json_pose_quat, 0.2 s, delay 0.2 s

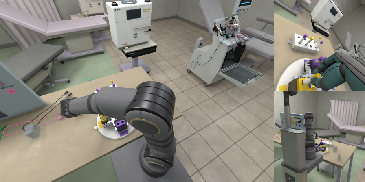R 388 162 152, 1 0 -100, 68 -74 1, 8, tips 13 28 104, 18 47 105, 3 50 105. Base. Camera 9 123 672, 58 -30 -75, -46 -89 0
{"arm": {"position": [0.388, 0.162, 0.152], "rotation": [0.003, 0.932, 0.363, 0.003], "gripper": 0.008, "thumb": [0.013, 0.028, 0.104], "index": [0.018, 0.047, 0.105], "middle": [0.003, 0.050, 0.105]}, "base": [0.000, 0.000, 0.000]}

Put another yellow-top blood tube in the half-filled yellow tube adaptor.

{"arm": {"position": [0.388, 0.162, 0.124], "gripper": 0.010, "thumb": [0.013, 0.026, 0.104], "index": [0.018, 0.049, 0.105], "middle": [0.003, 0.051, 0.105]}}
